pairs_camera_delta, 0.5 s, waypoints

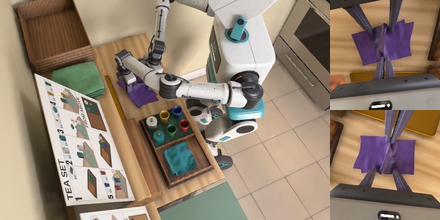R -106 -147 1473, -28 61 74, -54 -74 41, 58. L -196 -112 1422, -2 49 87, 53 74 -40, 6. Base. Camera 1230, 3 -49 -87

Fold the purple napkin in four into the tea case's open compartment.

R: position x=+0 y=+1 z=+2 rotation rx=-0.1 ry=+0.0 rz=+0.1 | L: rotation rx=+0.0 ry=+0.0 rz=-0.1 grip=-1 | base forward=+0 left=+0 turn_left=+0.0
